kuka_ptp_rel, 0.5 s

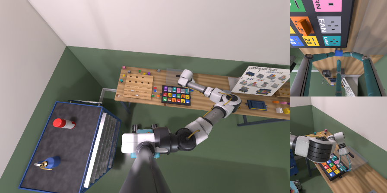R joints 85 62 -112 105 61 -92 88, 504 -515 58, -7 -53 -84, 80 -54 27, 27, tips 0 -22 199, 18 11 199, -13 8 198. Torso joints 441. Base. Camera 37 -11 1084, 36 0 -93, -1 -100 -1

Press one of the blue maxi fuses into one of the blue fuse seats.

PTP_REL {A1 0.61, A2 5.25, A3 4.79, A4 -0.09, A5 8.34, A6 6.55, A7 -7.75}
GRIP(11.6)
